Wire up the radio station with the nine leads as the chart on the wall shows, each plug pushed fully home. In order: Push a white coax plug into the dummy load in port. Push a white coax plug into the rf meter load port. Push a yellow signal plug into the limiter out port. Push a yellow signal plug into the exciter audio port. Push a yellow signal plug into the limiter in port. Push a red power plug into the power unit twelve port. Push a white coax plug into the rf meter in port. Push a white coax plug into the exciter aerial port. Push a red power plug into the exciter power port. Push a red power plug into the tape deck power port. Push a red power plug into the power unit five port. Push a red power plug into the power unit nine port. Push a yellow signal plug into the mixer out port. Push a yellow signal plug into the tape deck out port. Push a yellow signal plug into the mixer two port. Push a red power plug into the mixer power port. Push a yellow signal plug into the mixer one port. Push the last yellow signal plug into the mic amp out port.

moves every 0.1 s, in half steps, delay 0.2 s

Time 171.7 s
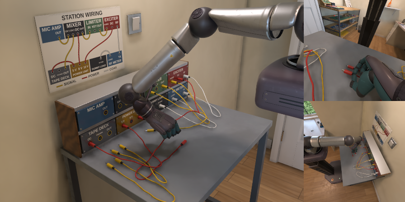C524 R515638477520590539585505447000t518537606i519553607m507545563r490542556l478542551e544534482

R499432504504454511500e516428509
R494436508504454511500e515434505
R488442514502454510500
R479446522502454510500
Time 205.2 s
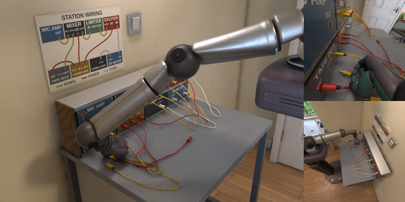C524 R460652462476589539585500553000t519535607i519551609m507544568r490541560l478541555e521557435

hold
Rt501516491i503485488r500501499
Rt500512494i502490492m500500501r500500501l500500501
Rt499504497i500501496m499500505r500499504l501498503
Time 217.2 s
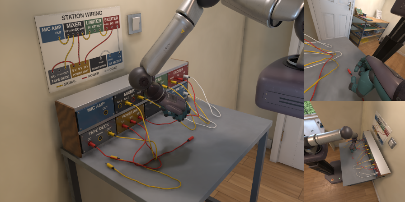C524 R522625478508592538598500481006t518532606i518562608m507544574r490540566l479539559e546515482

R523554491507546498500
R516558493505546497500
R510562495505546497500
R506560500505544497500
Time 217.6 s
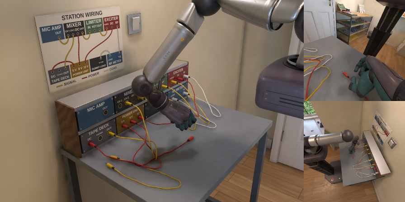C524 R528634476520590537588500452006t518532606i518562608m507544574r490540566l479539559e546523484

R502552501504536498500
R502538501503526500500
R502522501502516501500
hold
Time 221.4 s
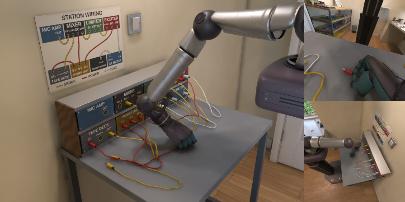C524 R532653478531589533573500431000t517538606i519553607m507544564r490541557l479541552e548540485

R501460498t502515492i503486491l500500501
R503442500500490500500t502516491i503485490
R503434500499478502500t502514492i503487492r500501499l500501500
R504432498497466500500t502510494i502490494m500501499
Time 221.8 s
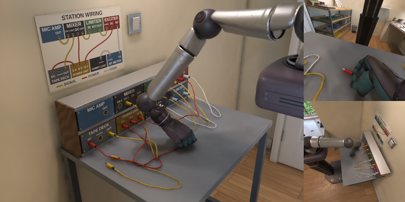C524 R532649478531589533573500431000t517538606i519553608m507544564r490542557l478541552e548536486

R503430500497458500500l500500499
R500432500497454500500
R495434503497452503500m500500499
R488440505497452503500
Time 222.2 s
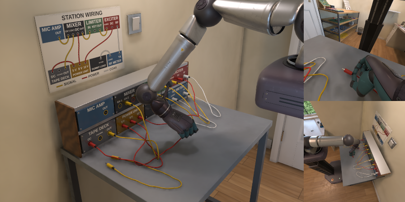C524 R532638478524590537584500446000t517538606i519553608m507545563r490543556l478542551e548525486

R481444510497452503500
R474452515497452500500
R468458520497452500500
R461462522497452500500
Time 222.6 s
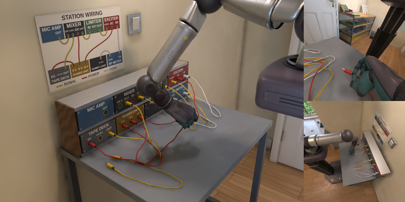C524 R529629479512591541596501471000t517538606i520553608m507545563r490543556l478542551e547515483

R454464524497452500500
R451466527497452500500
R450468528496452502500
R450472528496452502500e502478494
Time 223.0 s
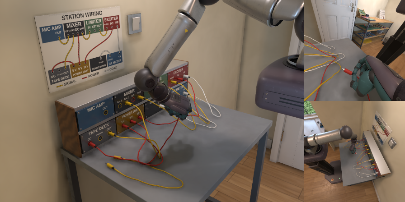C524 R522623483500591541600500498000t517538606i520553608m507545563r490543556l478542551e546509481

R450474528496452502500
R450476528497452500500
R450478528497452500500
R446482530497452500500
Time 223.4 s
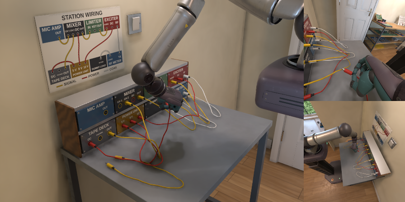C524 R512618488489592537597501525000t517538606i520553608m507545563r490543556l478542551e546506480

R443488530497452500500
R442494532497452500500
R443500533497452500500
R446506533497458500500
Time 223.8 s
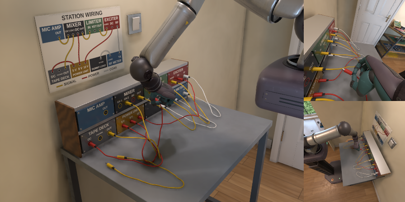C524 R501616493479593530585502553000t517538606i520553608m507545563r490543556l478542551e546503479

R451510532497466500500
R457518532
R463522529500490500500
R475520520
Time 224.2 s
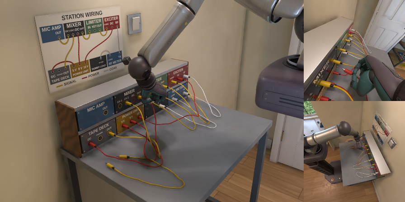C524 R493617497474594524573503569000t517538606i520553608m507545563r490543556l478542551e546505479

hold
hold
hold
hold
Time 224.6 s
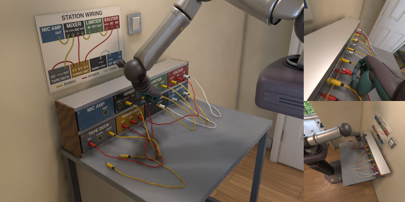C524 R489620500474594523571502570000t517538606i520553608m507545563r490543556l478542551e544508479

R500498506491490492500
R497496510483484486500
R495496512483484486500
R494496510
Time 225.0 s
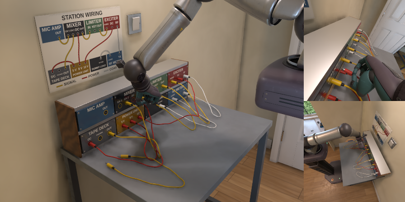C524 R489620501476595519568503573000t517538606i520553608m507545563r490543556l478542551e545508479

R495498509
R494498508
R494498508
R495496506
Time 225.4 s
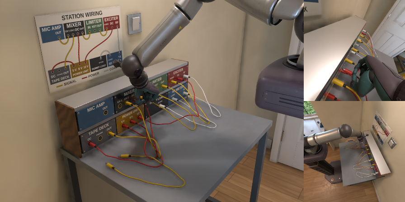C524 R487620502479597513565503576000t517538606i520553608m507545563r490543556l478542551e546509480

R496496505
Rt502512493i502488492
Rt502514492i502486491
Rt503516490i503484489
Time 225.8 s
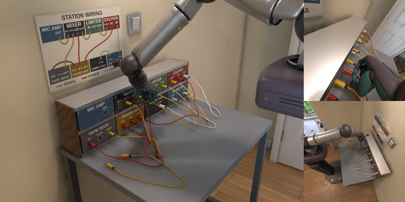C524 R487620503479597513565503576000t517538606i519553608m507545563r490543556l478542551e545509480

R500498503t503518489i503483488
Rt504520487i504481486
R496498505t504522485i505480484
R491496508i505479484
R485496511
R484494513
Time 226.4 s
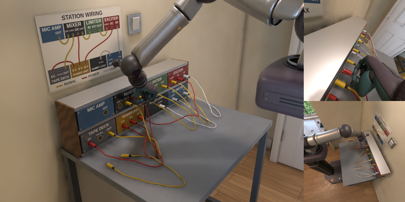C524 R486620503479597513565503576000t517539606i519553608m507545563r490543556l478542551e545510480

R483494514
R483494517
R483494517
R488496511499500502500
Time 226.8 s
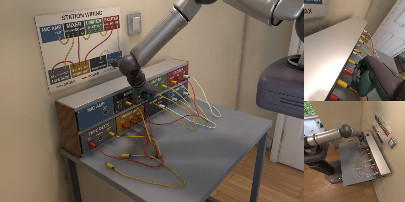C524 R485620504479597513565503576000t515539606i519553608m507545563r490543556l478542551e544511480

hold
hold
hold
R495496506t506520487i505481485m500500501
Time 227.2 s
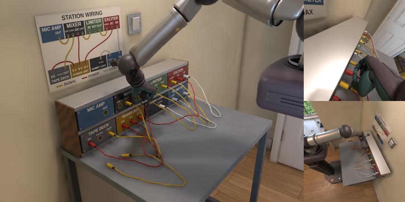C524 R485620504480597513566504575000t515539606i519553608m507545563r490543556l478542551e545511480

R500498503t504511493i502490492m500500503r500498503l501499503
Rt503498500i500504498m499499508r500498507l501498507
R500498503t503493502i499509500m499500508r500498508l500498505
Rt502492502i498509500
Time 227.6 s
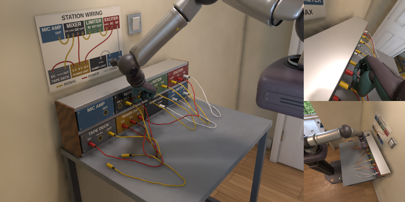C524 R485620504479597513565504576000t516538605i520555607m506544568r490541561l479540556e545511480

Rt501493501i498508501m500499504r500499503l500500502
Ri498506500m500499503
R507496498i499506501r500500501
R514480493t500499499i499505501l501500501
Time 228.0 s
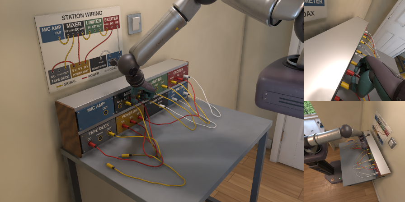C524 R484619504479597513565504576007t518531607i518561606m506543573r490540565l478539558e545510480

R520462483t499500500i499504502
R519456450502502501500t499501500i499501501
R507462414505502504500i500497500l500500501
R489480383506502505500t500501500
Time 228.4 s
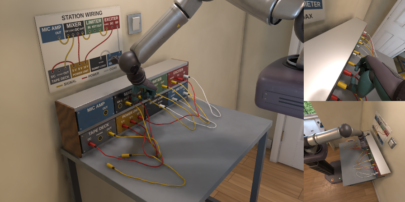C524 R486615502479597513565504575009t517531607i517566608m506544574r490540566l479539559e546506480

R473494369508502506500
R462502365508504506500i500498500
R458508364508504506500
R457518366508504506500
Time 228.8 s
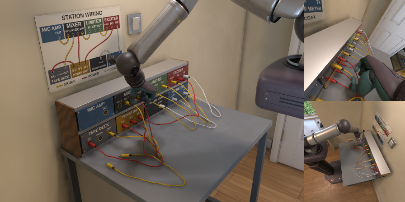C524 R483613482476596517566503575007t517532607i518563608m506543574r490540566l479539560e540504472

R460534368509502508500
R462552375509502508500
R464568382509502508500
R464578388509504508500
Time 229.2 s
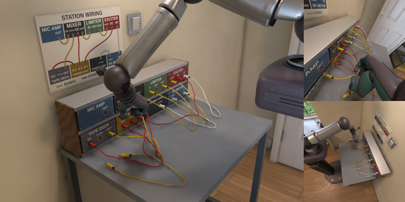C524 R475618461473594522568502574007t517532607i518562608m506543574r490540566l479539560e529511459

R466586392509504508500
R469590397509502508500
R474592410508502506500
R482584435508502506500
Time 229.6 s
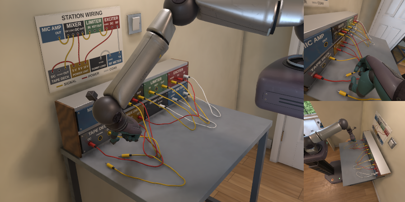C524 R468633441469591529569501572007t517532607i518562608m506543574r490540566l479539560e520525444

R490572462
R497546485
hold
hold
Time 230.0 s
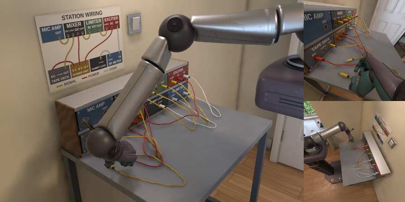C524 R466644435468589532570500572007t517532607i518562608m506543574r490540566l479539560e517538433

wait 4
R501498498
hold
hold
hold
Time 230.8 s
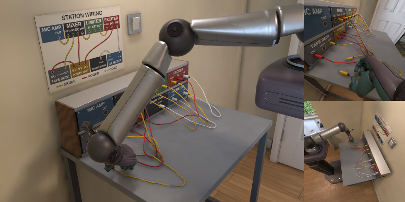C524 R466645434467589531570500572007t517532607i518562608m506543574r490540566l479539560e517539433

R498508512502498501500
R492520522502496501500
R489530525
R492534519500496500500
R495530512
